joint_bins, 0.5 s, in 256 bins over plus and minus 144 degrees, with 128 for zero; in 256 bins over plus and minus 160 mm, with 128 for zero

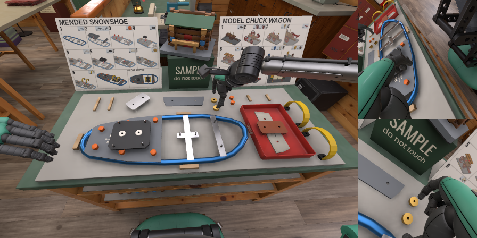R joints 106 56 -107 114 55 -64 71, 535 -178 907, -1 -1 -100, 100 -3 -1, 45, tips 15 6 121, 15 89 122, 6 43 74, -10 41 66, -22 39 59. L joints -19 59 45 121 110 -105 -67, 296 361 957, 0 0 -100, -1 100 0, 96, tips 15 28 113, 21 -122 114, 4 -123 115, -13 -123 111, -29 -118 91. Torso joints 231. Base. Head -3 43. Camera 141 -5 1276, 63 -4 -78, -6 -100 1

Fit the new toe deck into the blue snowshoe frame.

123 107 130 110 128 128 132 121 128 128 128 128 128 128 128 128 128 128 128 128 128 128 128 128 128 128 128 128 128 128 255 128 128 128 128 128 128 128 128 128 128 128 128 128 128 128 129 128 128 128 128 128
